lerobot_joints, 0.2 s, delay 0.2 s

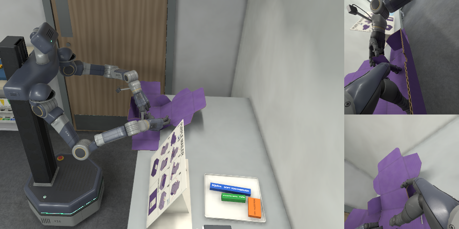R joints 23 48 -25 71 70 -62 40, 661 -90 887, 5 96 -27, 98 -9 -17, 91, tips 15 -5 125, 24 97 126, 8 106 124, -10 40 66, -21 39 59. L joints 28 70 -69 86 68 -66 -26, 567 29 813, 28 6 -96, -33 94 -3, 96, tips 15 16 120, 24 -107 124, 6 -107 125, -10 -40 66, -22 -40 59. Torso joints 399. Base. Camera 711 -1566 2001, 2 80 -60, 100 1 4
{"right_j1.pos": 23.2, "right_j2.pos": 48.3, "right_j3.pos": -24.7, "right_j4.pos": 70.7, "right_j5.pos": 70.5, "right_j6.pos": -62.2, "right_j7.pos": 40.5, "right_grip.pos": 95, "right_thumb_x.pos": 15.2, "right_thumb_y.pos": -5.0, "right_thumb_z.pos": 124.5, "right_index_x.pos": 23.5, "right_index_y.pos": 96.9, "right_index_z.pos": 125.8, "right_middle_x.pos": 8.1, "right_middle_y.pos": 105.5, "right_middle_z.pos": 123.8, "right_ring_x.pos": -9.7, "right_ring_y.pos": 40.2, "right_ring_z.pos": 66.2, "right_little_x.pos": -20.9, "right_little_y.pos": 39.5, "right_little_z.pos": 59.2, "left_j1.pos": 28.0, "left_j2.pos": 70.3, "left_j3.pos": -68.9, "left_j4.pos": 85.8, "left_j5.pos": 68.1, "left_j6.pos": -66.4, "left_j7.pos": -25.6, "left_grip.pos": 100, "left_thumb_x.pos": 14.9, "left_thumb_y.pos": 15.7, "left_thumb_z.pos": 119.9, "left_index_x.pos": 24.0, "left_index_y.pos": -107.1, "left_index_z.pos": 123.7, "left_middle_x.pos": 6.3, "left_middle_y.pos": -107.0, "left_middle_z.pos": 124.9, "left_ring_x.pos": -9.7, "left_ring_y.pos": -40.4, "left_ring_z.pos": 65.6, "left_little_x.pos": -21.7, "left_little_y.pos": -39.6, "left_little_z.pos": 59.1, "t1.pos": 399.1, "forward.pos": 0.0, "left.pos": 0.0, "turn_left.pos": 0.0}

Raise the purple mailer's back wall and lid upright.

{"right_j1.pos": 26.8, "right_j2.pos": 39.3, "right_j3.pos": -23.7, "right_j4.pos": 84.3, "right_j5.pos": 70.0, "right_j6.pos": -64.5, "right_j7.pos": 45.4, "right_grip.pos": 90, "right_thumb_x.pos": 15.3, "right_thumb_y.pos": -5.1, "right_thumb_z.pos": 124.5, "right_index_x.pos": 23.5, "right_index_y.pos": 97.7, "right_index_z.pos": 125.8, "right_middle_x.pos": 5.1, "right_middle_y.pos": 91.8, "right_middle_z.pos": 126.5, "right_ring_x.pos": -10.5, "right_ring_y.pos": 39.9, "right_ring_z.pos": 66.2, "right_little_x.pos": -21.5, "right_little_y.pos": 39.5, "right_little_z.pos": 59.3, "left_j1.pos": 27.1, "left_j2.pos": 70.5, "left_j3.pos": -69.8, "left_j4.pos": 84.5, "left_j5.pos": 67.7, "left_j6.pos": -67.0, "left_j7.pos": -25.5, "left_grip.pos": 100, "left_thumb_x.pos": 14.9, "left_thumb_y.pos": 16.8, "left_thumb_z.pos": 120.1, "left_index_x.pos": 27.0, "left_index_y.pos": -113.9, "left_index_z.pos": 119.8, "left_middle_x.pos": 6.2, "left_middle_y.pos": -104.1, "left_middle_z.pos": 126.9, "left_ring_x.pos": -9.7, "left_ring_y.pos": -40.4, "left_ring_z.pos": 65.1, "left_little_x.pos": -21.5, "left_little_y.pos": -39.6, "left_little_z.pos": 59.2, "t1.pos": 398.4, "forward.pos": -0.2, "left.pos": 0.1, "turn_left.pos": 0.0}
